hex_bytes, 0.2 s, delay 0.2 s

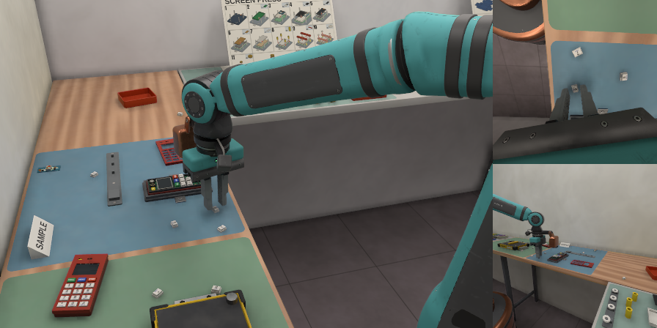R -63 527 777, 0 100 0, -86 0 -51, 21. Camera 1372, 0 49 87, 100 0 0

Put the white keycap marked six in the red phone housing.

7FB7FC809800800800CE4
